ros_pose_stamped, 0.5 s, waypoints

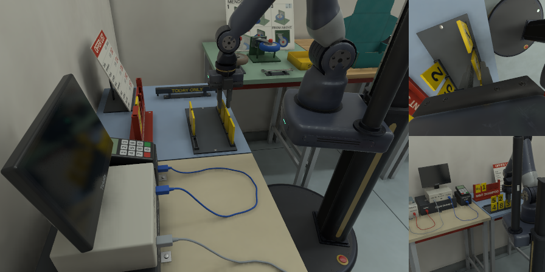R 388 62 74, -1 0 -100, -96 -28 1, 19. Base. Camera 350 898 533, 10 -81 -58, -99 -13 1
pose: {position: {x: 0.3881, y: 0.0621, z: 0.0741}, orientation: {x: 0.801, y: -0.599, z: -0.002, w: 0.003}}
gripper: {position: 0.0189}
base: {forward: 0.0000, left: 0.0000, turn_left: 0.000}

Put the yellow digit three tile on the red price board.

pose: {position: {x: 0.3882, y: 0.0622, z: 0.0741}, orientation: {x: 0.801, y: -0.599, z: -0.005, w: 0.004}}
gripper: {position: 0.0000}
base: {forward: 0.0001, left: -0.0003, turn_left: 0.000}
